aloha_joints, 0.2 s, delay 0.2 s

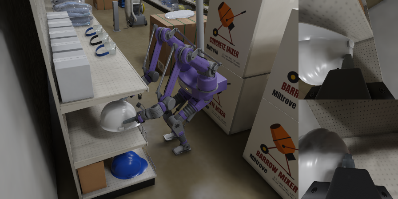R joints -28 44 142 -48 30 65, 595 89 582, 86 7 -51, -4 -98 -21, 0. L joints 25 47 138 64 57 98, 604 304 570, 73 -46 -51, 53 85 1, 0. Torso joints 192. Camera 920 1479 1559, -32 -77 -56, -93 37 2
[0.432, 0.827, 2.410, 1.124, 0.991, 1.709, 0.00, -0.485, 0.760, 2.472, -0.837, 0.528, 1.137, 0.00, 0.192]

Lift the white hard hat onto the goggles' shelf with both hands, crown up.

[0.494, 0.641, 2.501, 1.155, 1.099, 1.654, 0.00, -0.591, 0.569, 2.564, -0.954, 0.615, 1.297, 0.00, 0.192]
